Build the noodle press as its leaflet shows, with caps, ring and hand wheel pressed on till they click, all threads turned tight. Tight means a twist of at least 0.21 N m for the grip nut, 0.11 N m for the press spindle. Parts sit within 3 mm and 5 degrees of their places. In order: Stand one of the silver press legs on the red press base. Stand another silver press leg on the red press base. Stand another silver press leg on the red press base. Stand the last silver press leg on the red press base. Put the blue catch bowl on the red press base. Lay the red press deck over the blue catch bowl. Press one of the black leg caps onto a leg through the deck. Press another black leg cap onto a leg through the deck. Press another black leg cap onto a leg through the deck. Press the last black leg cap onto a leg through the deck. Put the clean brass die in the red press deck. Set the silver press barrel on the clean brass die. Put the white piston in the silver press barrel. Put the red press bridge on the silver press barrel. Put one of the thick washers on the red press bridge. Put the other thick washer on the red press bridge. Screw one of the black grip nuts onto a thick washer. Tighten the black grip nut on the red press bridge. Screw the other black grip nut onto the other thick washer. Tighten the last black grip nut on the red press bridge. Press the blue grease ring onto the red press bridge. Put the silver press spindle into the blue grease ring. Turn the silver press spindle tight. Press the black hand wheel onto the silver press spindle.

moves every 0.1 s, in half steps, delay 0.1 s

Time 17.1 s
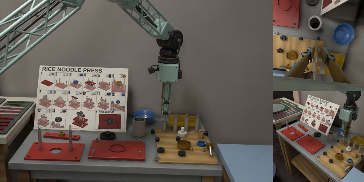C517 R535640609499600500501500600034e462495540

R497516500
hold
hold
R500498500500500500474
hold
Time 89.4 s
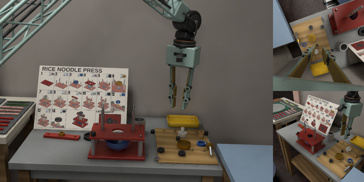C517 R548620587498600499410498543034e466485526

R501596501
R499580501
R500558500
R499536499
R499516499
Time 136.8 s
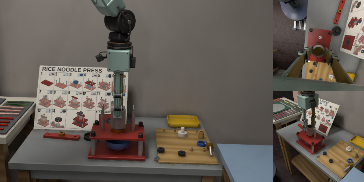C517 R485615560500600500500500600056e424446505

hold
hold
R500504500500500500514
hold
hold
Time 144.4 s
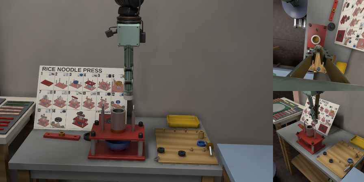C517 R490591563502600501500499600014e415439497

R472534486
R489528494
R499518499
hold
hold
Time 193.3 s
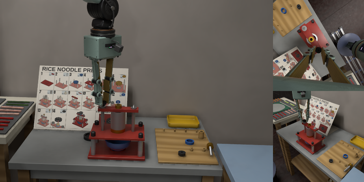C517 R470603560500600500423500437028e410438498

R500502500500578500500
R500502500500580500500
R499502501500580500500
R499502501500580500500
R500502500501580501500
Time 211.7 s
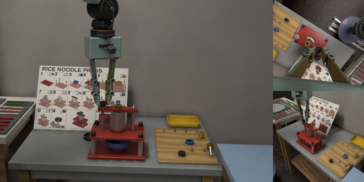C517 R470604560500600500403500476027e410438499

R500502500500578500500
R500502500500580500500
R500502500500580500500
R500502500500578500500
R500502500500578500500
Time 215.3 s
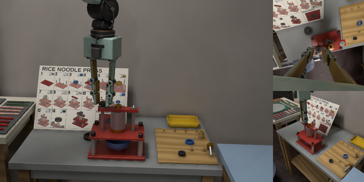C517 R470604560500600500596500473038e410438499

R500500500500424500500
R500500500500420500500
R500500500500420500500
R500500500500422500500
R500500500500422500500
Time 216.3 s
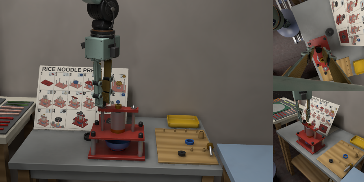C517 R470604560500600500532500595038e410438498

R500500500500422500500
R500500500500420500500
R500500500500420500500
R500500500499422499500
R500500500499424499500
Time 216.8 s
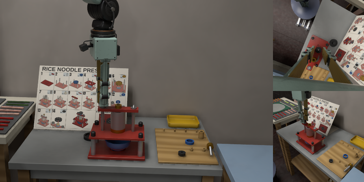C517 R470604560500600500458500591038e410438499

R500500500500422500500
R500500500500422500500
R500500500500420500500
R500500500500422500500
R500500500500422500500
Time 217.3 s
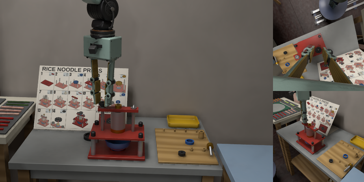C517 R470604560500600500407500536038e410438499

R500500500500422500500
R500500500500420500500
R500500500500422500500
R500500500500422500500
R500500500500422500500
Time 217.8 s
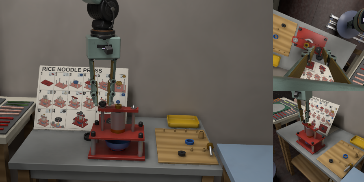C517 R470604560500600500407500462038e410438499

R500500500500422500500
R500500500500422500500
R500500500500420500500
R500500500500420500500
R500500500500422500500
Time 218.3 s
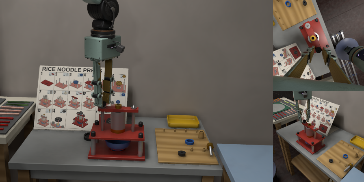C517 R470604560500600500459500409038e410438499

R500500500500422500500
R500500500500422500500
R500500500500422500500
R500500500501422499500
R500500500501440499478
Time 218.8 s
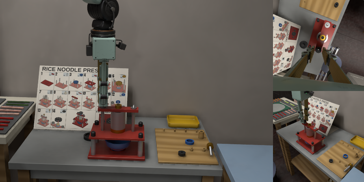C517 R470604560500600500533500406038e410438499

R500500500500472500500
hold
R500500500500500500500
hold
hold
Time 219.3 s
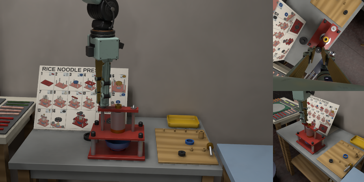C517 R470604560500600500545500411028e410438499

hold
hold
R500500500500520500500
R500500500500540500500
R500500500500558500500
R500500500500572500500
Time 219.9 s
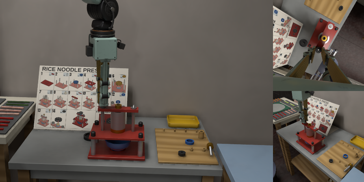C517 R470604560500600500519500402028e410438499

R500500500500578500500
R500500500500580500500
R500500500500578500500
R500500500500578500500
R500500500500578500500
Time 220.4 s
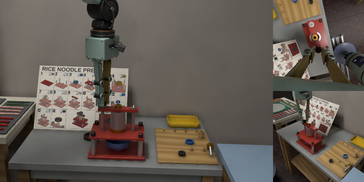C517 R470604560500600500446500416028e410438499

R500500500500578500500
R500500500500580500500
R500500500500580500500
R500500500500578500500
R500500500500578500500
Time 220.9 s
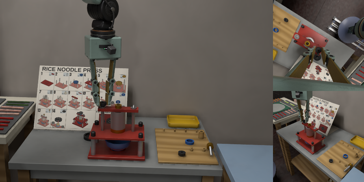C517 R470604560500600500403500476028e410438499

R500500500500578500500
R500500500500580500500
R500500500500580500500
R500500500500578500500
R500500500500578500500
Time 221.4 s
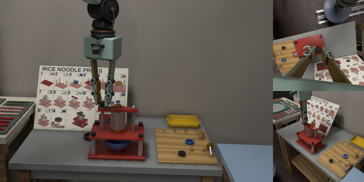C517 R470604560500600500413500550028e410438499

R500500500500578500500
R500500500500580500500
R500500500500578500500
R500500500500578500500
R500500500500578500500
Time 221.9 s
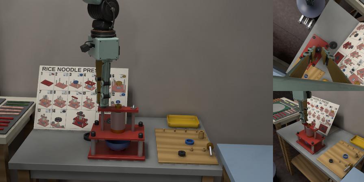C517 R470604560500600500472500596028e410438499

R500500500500578500500
R500500500500580500500
R500500500500580500500
R500500500500578500500
R500500500500578500500
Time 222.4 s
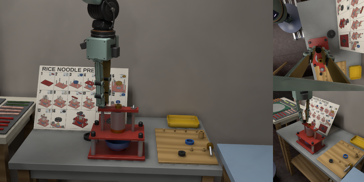C517 R470604560500600500546500589028e410438499

R500500500500578500500
R500500500500578500500
R500500500500578500500
R500500500500578500500
R500500500500578500500
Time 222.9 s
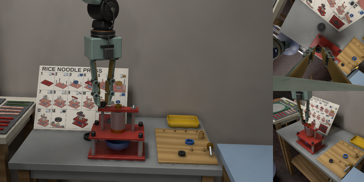C517 R470604560500600500594500533028e410438499

R500500500500578500500
R500500500500580500500
R500500500500580500500
R500500500500572500500
R500500500500544500500
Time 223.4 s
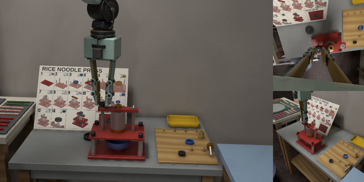C517 R470604560500600500592500460028e410438499

R500500500500514500500
R500500500500502500500
hold
R500500500500500500510
hold
hold
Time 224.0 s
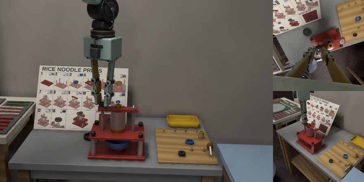C517 R470604560500600500589500454036e410438499

hold
R500500500500496500500
R500500500500482500500
R500500500500464500500
R500500500500442500500
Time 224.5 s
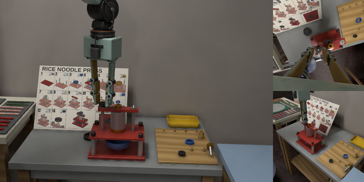C517 R470604560500600500593500463039e410438499

R500500500500428500500
R500500500500422500500
R500500500500420500500
R500500500500422500500
R500500500500422500500
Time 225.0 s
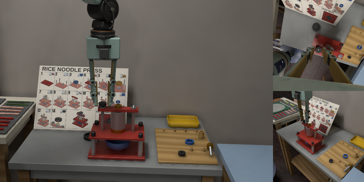C517 R470604560500600500595500533038e410438499

R500500500500422500500
R500500500500422500500
R500500500500422500500
R500500500500422500500
R500500500500422500500
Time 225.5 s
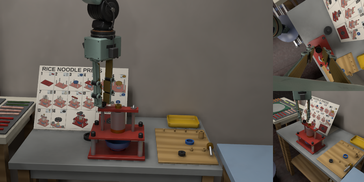C517 R470604560500600500546500589038e410438499

R500500500499422499500
R500500500499422499500
R500500500500420500500
R500500500500420500500
R500500500500424500500
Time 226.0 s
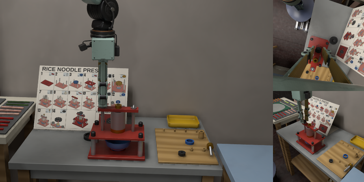C517 R470604560500600500472500596039e410438499

R500500500500422500500
R501500499500422500500
R500500500500422500500
R500500500500422500500
R500500500500422500500
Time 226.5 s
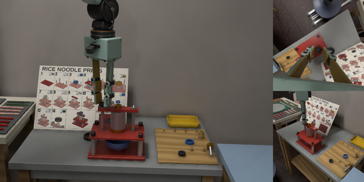C517 R470604560500600500414500551038e410438499

R500500500500422500500
R500500500500422500500
R500500500500422500500
R500500500500422500500
R500500500500420500500
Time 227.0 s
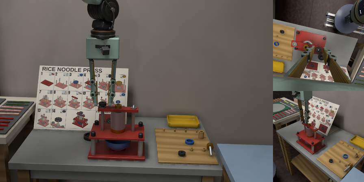C517 R470604560500600500402500478038e410438499

R500500500499422499500
R500500500500424500500
R499500501500422500500
R500500500500420500500
R500500500500422500500
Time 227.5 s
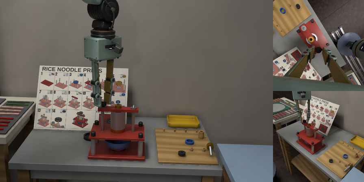C517 R470604560500600500445500417038e410438499

R501500499500428500477
R500500500500456500500
hold
hold
hold
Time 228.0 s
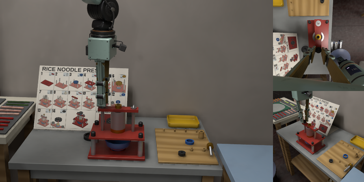C517 R470604560500600500484500401028e410438499

hold
hold
hold
R500500500500518500500
R500500500500540500500
R500500500500558500500
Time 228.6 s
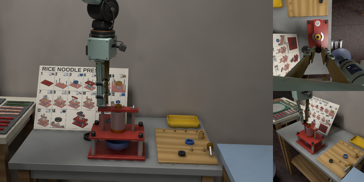C517 R470604560500600500474500403027e410438499

R500500500500570500500
R500500500500578500500
R500500500500580500500
R500500500500578500500
R500500500500576500500
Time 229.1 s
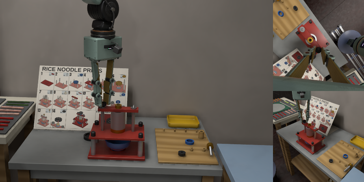C517 R470604560500600500418500443027e410438499

R500500500500578500500
R500500500501578499500
R500500500501578499500
R500500500500578500500
R500500500499578499500
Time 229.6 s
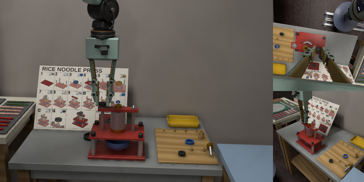C517 R470605560500600500401500515027e410438499

R500500500499578499500
R500500500500578500500
R500500500500580500500
R500500500500578500500
R500500500500576500500
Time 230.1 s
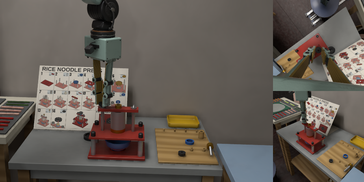C517 R470605560500600500438500579027e410438499

R500500500500576500500
R500500500500578500500
R500500500500580500500
R500500500500580500500
R500500500499580501500
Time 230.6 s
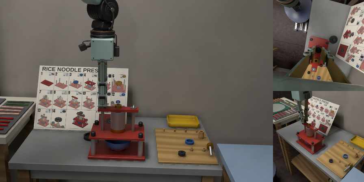C517 R470605560500600500508500600027e410438499

R500500500499574501500
R500500500499546501500
hold
hold
hold
